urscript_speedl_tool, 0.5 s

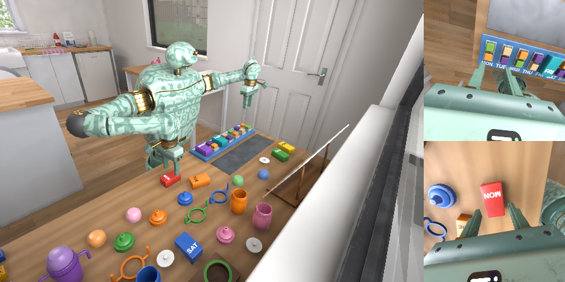R -149 548 676, 1 100 0, -77 0 63, 57. L 222 429 1128, 1 100 0, -67 0 -74, 39. Base. Camera 1411, 2 51 86, 100 -4 0

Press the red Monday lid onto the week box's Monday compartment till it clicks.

speedl(in_tool([0.014, -0.002, 0.011, 0.00, 0.00, 0.06]), a=5) # right
rq_move(123) # right
speedl(in_tool([0.000, 0.000, 0.000, 0.00, 0.00, 0.00]), a=5) # left
rq_move(165) # left
set_base([0.000, 0.000, 0.000])
